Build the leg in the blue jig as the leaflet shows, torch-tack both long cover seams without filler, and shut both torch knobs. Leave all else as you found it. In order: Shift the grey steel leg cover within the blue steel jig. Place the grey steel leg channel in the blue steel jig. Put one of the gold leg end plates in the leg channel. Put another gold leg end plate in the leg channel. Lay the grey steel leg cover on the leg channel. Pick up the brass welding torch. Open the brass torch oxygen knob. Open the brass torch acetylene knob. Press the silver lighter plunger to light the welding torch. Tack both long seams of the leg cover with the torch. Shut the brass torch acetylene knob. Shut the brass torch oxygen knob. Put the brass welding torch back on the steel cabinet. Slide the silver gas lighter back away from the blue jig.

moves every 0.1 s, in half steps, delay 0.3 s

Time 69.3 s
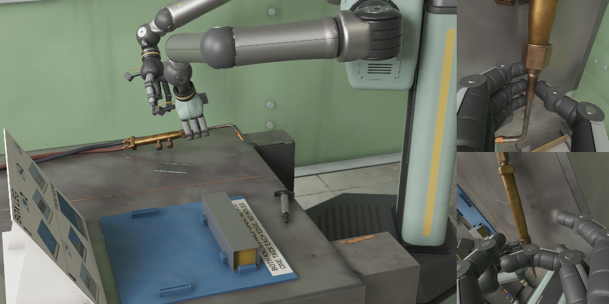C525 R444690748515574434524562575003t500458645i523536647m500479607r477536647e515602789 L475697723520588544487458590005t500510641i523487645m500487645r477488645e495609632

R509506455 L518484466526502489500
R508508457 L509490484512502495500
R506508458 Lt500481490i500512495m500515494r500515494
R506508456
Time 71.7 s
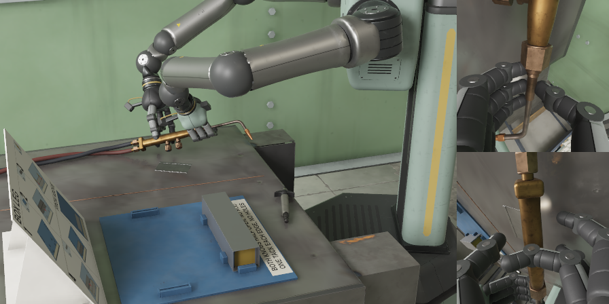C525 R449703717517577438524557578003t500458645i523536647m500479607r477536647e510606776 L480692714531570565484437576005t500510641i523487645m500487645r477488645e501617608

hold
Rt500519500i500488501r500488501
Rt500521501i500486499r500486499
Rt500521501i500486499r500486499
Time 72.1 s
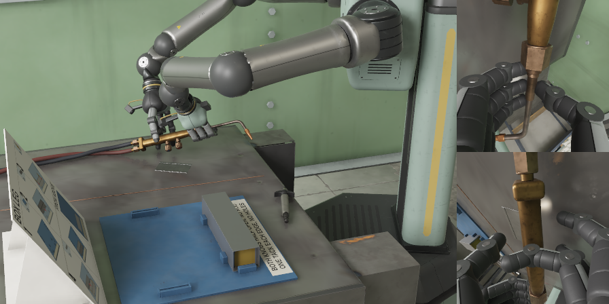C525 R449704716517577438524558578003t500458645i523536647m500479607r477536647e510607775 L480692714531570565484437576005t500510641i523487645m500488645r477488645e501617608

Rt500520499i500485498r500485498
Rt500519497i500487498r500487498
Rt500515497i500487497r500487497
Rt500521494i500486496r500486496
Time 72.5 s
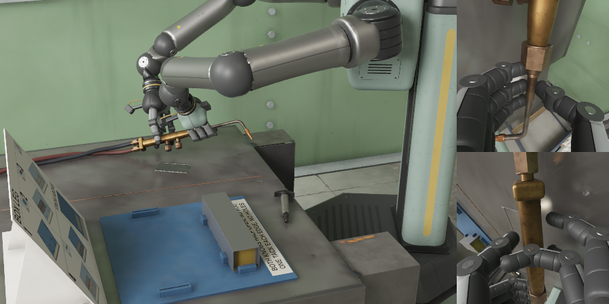C525 R449704716517577438524558578000t500477646i523522646m500479607r477522646e510607775 L480692714531570565484437576005t500510641i523487645m500488645r477488645e501617608

Rt500523492i500486495r500486495
Rt500523492i500487496r500487496
hold
hold
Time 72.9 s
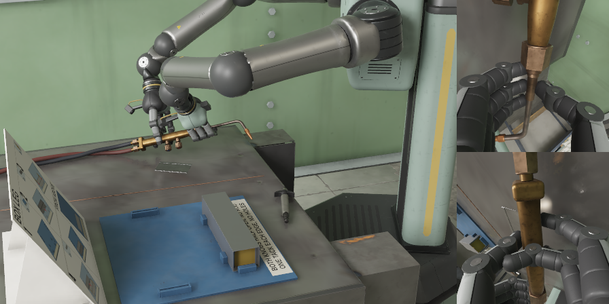C525 R449704716517577438524557578000t500483647i523515646m500481607r477515646e510607775 L480692714531570565484437576005t500510641i523488645m500488645r477488645e501617608

L502498499t500490496i500506498m500508497r500508497
L501496498t500499500i500501500m500501500r500501500
L501496496t500501500i500499500m500499500r500499500
L498490493
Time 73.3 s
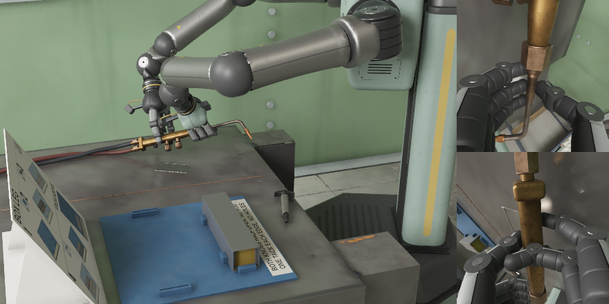C525 R449704716517577438524557578000t500484647i523515646m500482607r477515646e510607775 L480692714531570565484437576005t500510641i523488645m500488645r477488645e501617608

L491474479t500500499i500499499m500500499r500500499
L483458464t500501499m500499499r500499499
Ri500489496m500495498r500484494 L480452455t500506500i500495500m500494500r500494500
Rm500492498 L481454457t500512502i500490501m500489501r500489501
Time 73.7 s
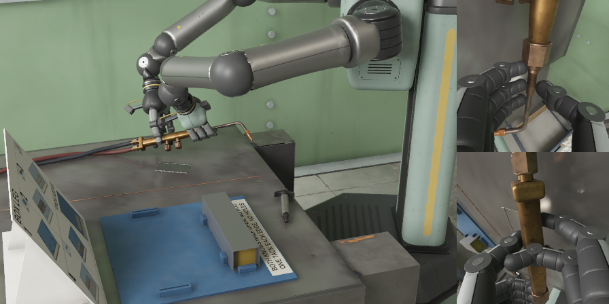C525 R449704716517577438524557578000t500484647i523514646m500482607r477517647e510607775 L480690712532570565484437576008t500512642i523486646m500486645r477486645e501616607

L491472474t500515503i500488501m500488501r500488501
L498490491i500491501m500491501r500491501
Rm500492499 L502498501t500509502i500494501
Ri500490496 Lr500497501
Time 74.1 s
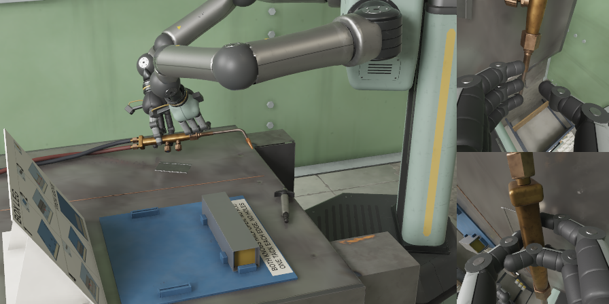C525 R449704716517577438523558578000t500484647i523513646m500482607r477517648e510607775 L475681703531570565484437576021t500518642i523480645m500479645r477480645e503610602

hold
hold
Lt500503501i500496501m500497501r500496501
Lt500514504i500483502m500486504r500483502
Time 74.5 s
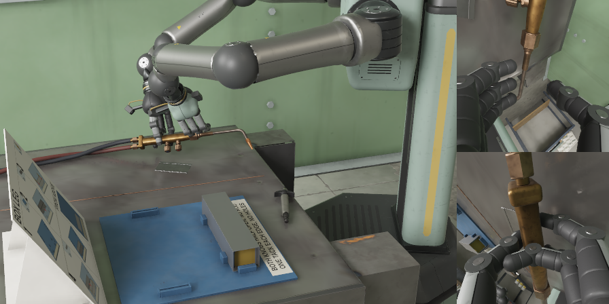C525 R449704716517577438523558578000t500484647i523513646m500481607r477517648e510607775 L475681703531570565484437576038t500528644i523473647m500473646r477473646e503610601

Lt500527505i500457500m500470504r500457500
Lt500538501i500434485m500460500r500434485
Lt500535498i500444481m500466497r500444481
Lt500523496
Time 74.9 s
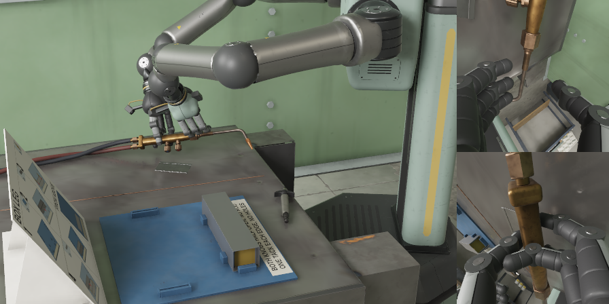C525 R449704716517577438523558578000t500484647i523513646m500481607r477517648e510607775 L475681703531570565484437576052t500535647i523463648m500465649r477463649e503610601

Lt500514496i500486490r500486490
Li500493495r500493495
Li500497498r500497498
R502492499496502499500 L499498498505498504500t500499499i500499499m500503499r500499499
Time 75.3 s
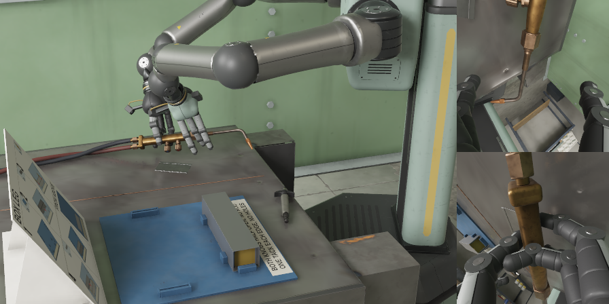C525 R449704716517577438523558578000t500484647i523513646m500481607r477517648e510607775 L475681703532570565484437576125t500570647i523402633m500428648r477402633e503610601

R504484495488504497500 L496500493512496510500t500494499m500507499
R505478491483504495500 L493502488517496515500t500491500m500509500
R505478491481504495500 L492502485518496518500t500489500m500510500
R505476491479504494500 L492504483520496518500t500490500m500510500
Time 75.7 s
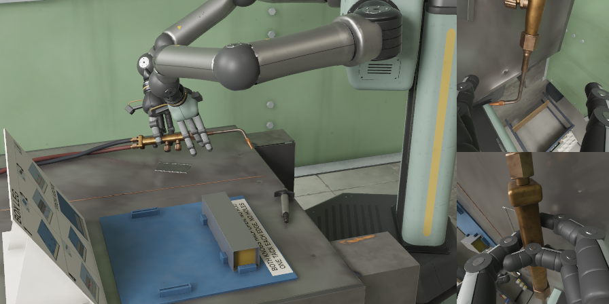C525 R449703715516575436524559577000t500484647i523513646m500481607r477517648e510607776 L475681703530568567485434574126t500573645i523398630m500429647r477398630e504610600

R505478491478504496500 L492502483520496518500t500492500m500511500
R505478491480504496500 L493502481520496518500t500494500m500511500
R505480491481504495500 L493500479518498516500t500495500m500511500
R503478488479504494500 L494500477518498516500t500494500m500511500
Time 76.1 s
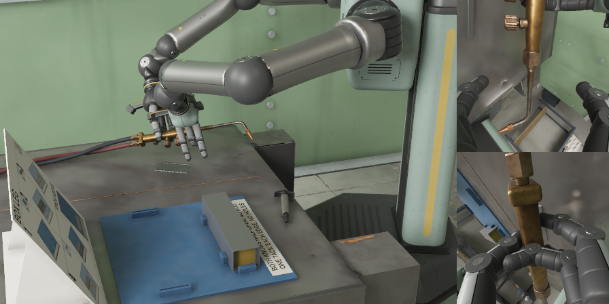C525 R449699713517564425529569566000t500484647i523513646m500481607r477517648e512611780 L473682699519562577492423564103t500562646i523398629m500441647r477398629e509614591

R505480489481506495500 L494500476520498516500t500493499m500511500
R505480489480506496500 L495500474520500516500t500492499m500511500
R506478487478504496500 L494498471520500516500t500491499m500512500
R505480491481504495500 L492496471520500516500t500491500m500512500
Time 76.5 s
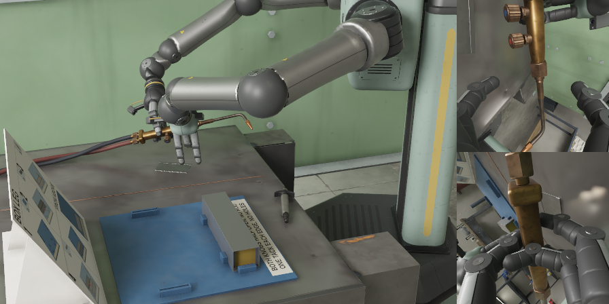C525 R450695710516552416533577554000t500484647i523513646m500481607r477517648e514617784 L471682695510552585501415552084t500556646i523398629m500454647r477398629e516619583

R505478489481504495500 L492496471518500516500t500491500m500512500
R506478487480504496500 L494494469518500516500t500491500m500505500
R505480489480504496500 L494492469520502516500t500491500m500505500
R505480489478504496500 L491492464521502514500t500490500m500504500
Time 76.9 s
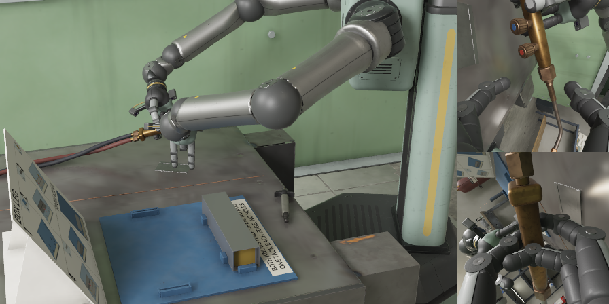C525 R450691707514539409537583541000t500484647i523513646m500481607r477517648e516622787 L468681689505539592513409538062t500547645i523398629m500467647r477398629e522622577

R506480487479504494500 L493490465521502514500t500489500
R506480487481504495500 L492488469521502514500t500489500
R506478487480504496500 L490484470521504514500t500493498i500502502m500513496r500502502
R506480487480504496500 L488484478519504514500t500499500i500499500m500501500r500499500
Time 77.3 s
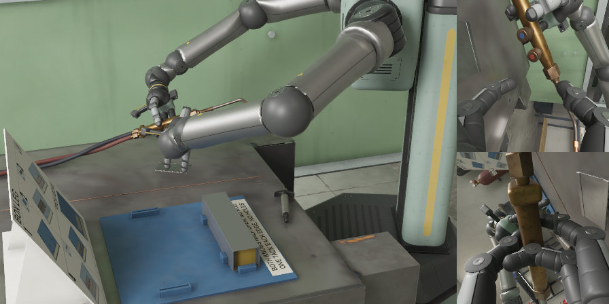C525 R451687704513524404541587527000t500484647i523513646m500481607r477517648e518628788 L466680681502525597523406524045t500537645i523398629m500473647r477398629e527625573

R506480487481504495500 L483484485516504511500t500498500m500498500
R505484491485504496500 L479490500510502507500t500498501
L477506523
L475516539t500498500
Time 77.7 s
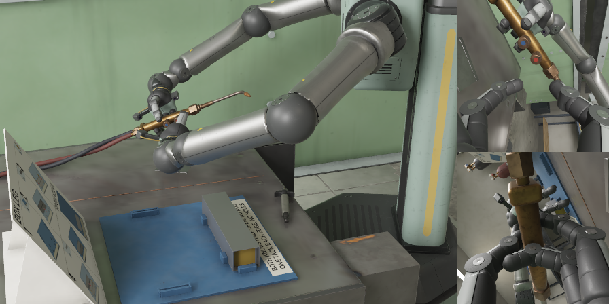C525 R452683701510509401544589513000t500484647i523513646m500481607r477517648e521635789 L464677675503511599534406509032t500529644i523397629m500480646r477397629e529628573

R502494501498500499500 L473516542
L483510532
L493502517
R504496501
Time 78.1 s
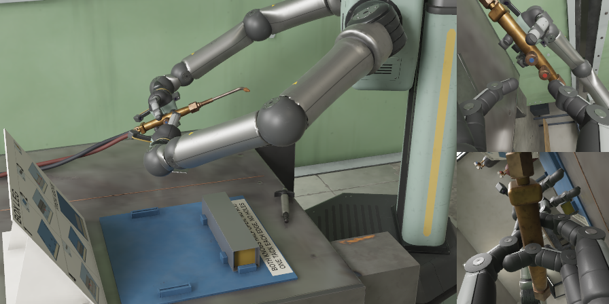C525 R452682700509504400545589508000t500484647i523513646m500481607r477517648e522638788 L458678680504508600536407506034t500527645i523398630m500475646r477399630e525632578

hold
L502498501
hold
R501496502 L501498502
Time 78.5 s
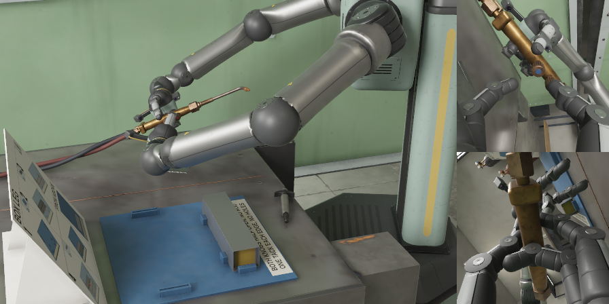C525 R452682700509503400545589507000t500484647i523513646m500481607r477517648e522638788 L456679683503508600536407506034t500527645i523399630m500475646r477399630e522634582

R502496507 L502498507500502500500 B500500503
R503496513501502498500 L501498513 B500500506
R503496519501504498500 L499498518499504502500 B500500509
R503494526500506500500 L499498525499506502500 B500500511
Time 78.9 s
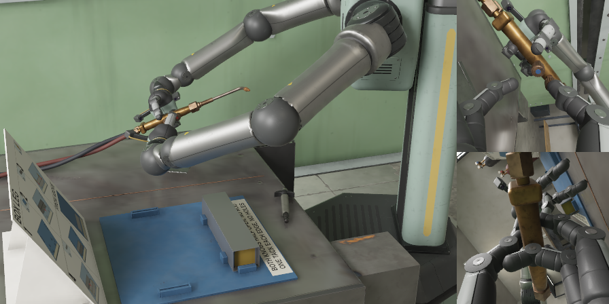C525 R452682700509504400545589507000t500484647i523513646m500481607r477517648e522638788 L456679683503508600536407506034t500527645i523399630m500475646r477399630e522634582

R504494530500506500500 L500498529500506500500 B500500513
R505496535500506500500 L501498534500506500500 B500500516
R506496539500506500500 L500496537500506500500 B500500518
R505496541498508499500 L499496541500508500500 B500500520
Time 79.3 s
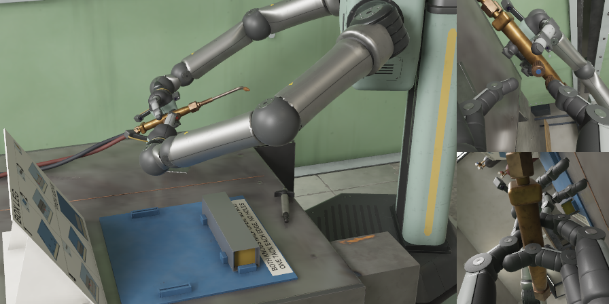C525 R452682700508504400546589507000t500484647i523513646m500481607r477517648e521638790 L456680684504508600536407506034t500527645i523399630m500475646r477399630e522634583

R506494545498508499500 L498498545500508500500 B500500521
R505496547500508500500 L498498545500508500500 B500500522
R505496549500508500500 L500498546500508500500 B500500522
R507496550500508500500 L499498548499508502500 B500500523
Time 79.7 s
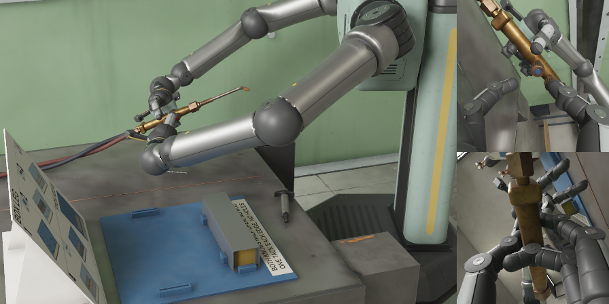C525 R452682700508503400546589507000t500484647i523513646m500481607r477517648e520638793 L456679683504508600536407506034t500527645i523399630m500475646r477399630e524635584

R505496547500510500500e525504536 L499498548499508502500 B500500522
R504496545500510500500e526508532 L500496546500510500500 B500500521
R505496543501508498500 L499498541498508499500 B500500520
R505496541501506498500 L499498539500506500500 B500500520
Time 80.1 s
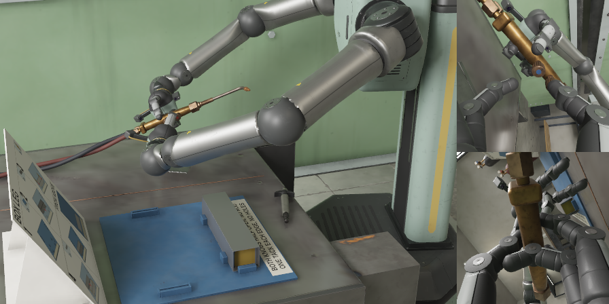C525 R452682700509504400545589507000t500484647i523513646m500481607r477517647e518637796 L456679683503508600536407506034t500527645i523399630m500475646r477399630e526635586

R504496537500506500500 L498498535500506500500 B500500518
R505496533498506499500 L500498531500506500500 B500500516
R504496528498504499500 L501496527500506500500 B500500513
R502496521500504500500 L500498521500504500500 B500500511
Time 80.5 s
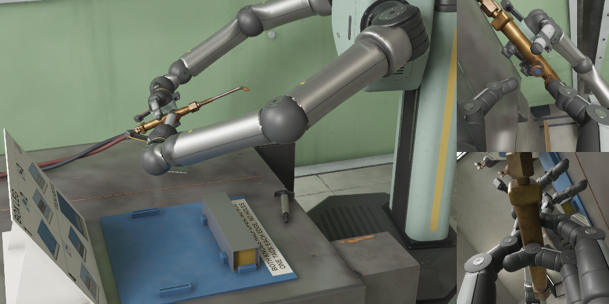C525 R452682700509504400546589508000t500484647i523513646m500481607r477517647e517637798 L456680683503508600536407506034t500527645i523399630m500475646r477399630e527636589

R502494515 L500498516 B500500508
R503496511500502500500 L501498511500502500500 B500500505
R503496505
hold
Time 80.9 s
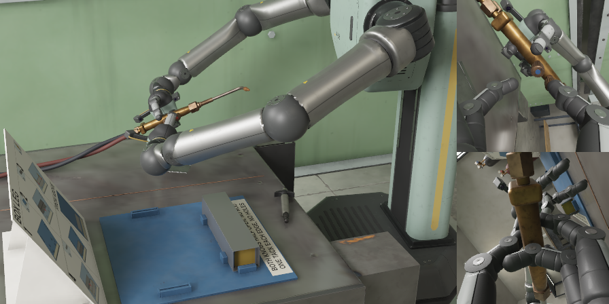C525 R452682700509503400545589507000t500484647i523513646m500481607r477517648e516637799 L456679683503508600536407506034t500527645i523399630m500475646r477399630e528636590

hold
L496490520501500502500t500499500i500499499
L494484538501500504500t500495500m500504500
L497488534t500492500m500507500
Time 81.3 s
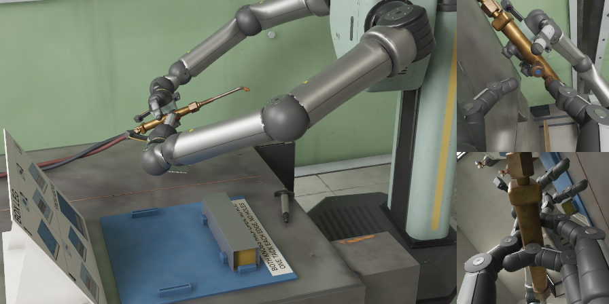C525 R452682700509503400545589507000t500484647i523513646m500481607r477517647e516637799 L456679683503508600536407506034t500527645i523399630m500475646r477399630e528636591

L501494519t500489500m500511500
L501498511t500497500m500502500r500499499
L502498507t500491497i500500499m500513496r500501500
L503498505t500481492i500502502m500528487r500503502
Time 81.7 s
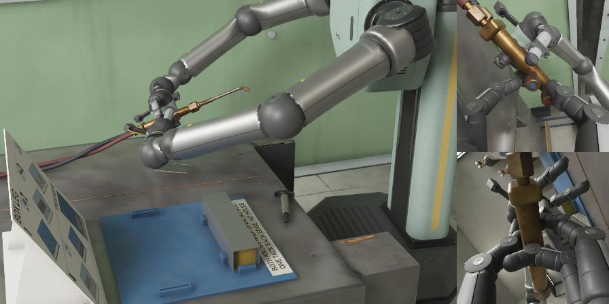C525 R452682700509503400545589507000t500484647i523513646m500481607r477517647e516637799 L455678689503508600537407506025t500522645i523399631m500479646r477399630e527636594

Lt500471485i500505504m500541475r500505504
Lt500471484i500506504m500541473r500505504
L502498499501500490500t500471484i500506505r500504503
L502498499498496454500i500507505r500503502
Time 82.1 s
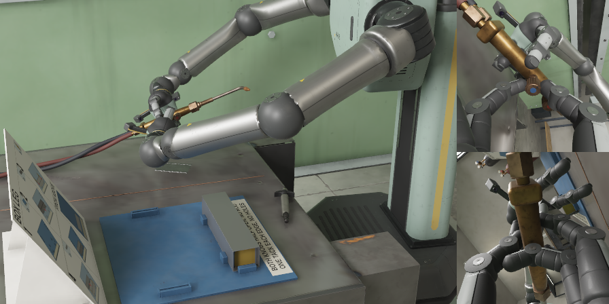C525 R452682700509503400545589507000t500484647i523513646m500481607r477517647e516637799 L455678691503508600537407506012t500516644i523402633m500486645r477404634e526636595

L502498499496494418500i500507504
L502498499497492401500i500506504r500501500
L502498499498492398500i500505503
L502496499498492398500i500505503
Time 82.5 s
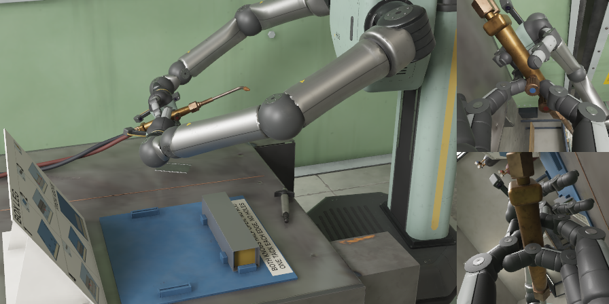C525 R452682700509503400545589507000t500484647i523513646m500481607r477517647e516637799 L455678691503508600514401507011t500515644i523409639m500486645r477411640e526636595

L502496499495492399500i500503502r500497498
L502498501495492399500
L502498501496492405500
L502498499498496441500
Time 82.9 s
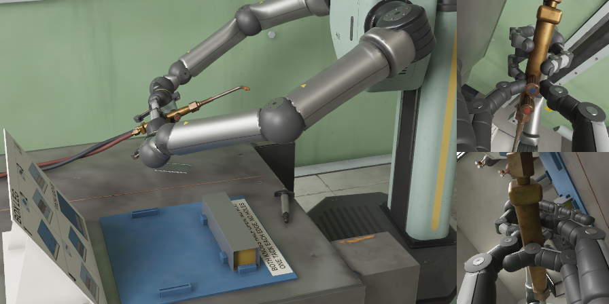C525 R452682700509503400545589507000t500484647i523513646m500481607r477516647e516637799 L455678691504507600440420508011t500515644i523416643m500486645r477415643e527639597

L502496499500498479500i500499499
hold
hold
Li500502501
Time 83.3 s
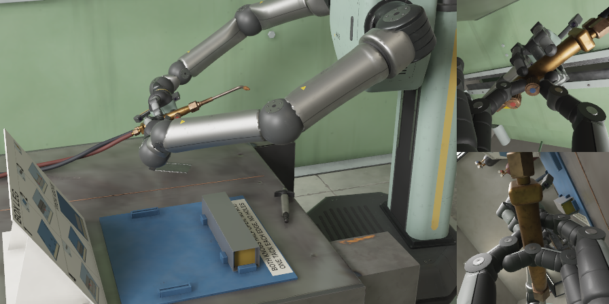C525 R452682700509503400545589507000t500484647i523513646m500481607r477516647e516637799 L455678691504508600407464506011t500515644i523416643m500486645r477415642e526641600

hold
hold
L502496499
hold
